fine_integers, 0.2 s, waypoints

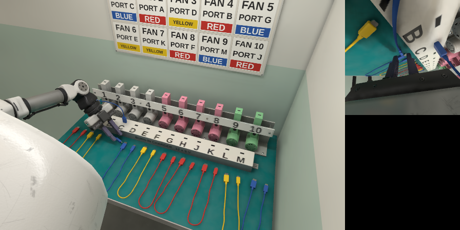R 687 210 35, -4 -61 -79, 96 -24 14, 23. Base. Camera 186 -261 691, 69 31 -65, 40 -92 -1
68658,21027,3463,20713,15339,-5682,2265,0,0,0

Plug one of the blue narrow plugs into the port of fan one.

68739,20608,1729,20681,15234,-5522,2265,-1,-3,-1
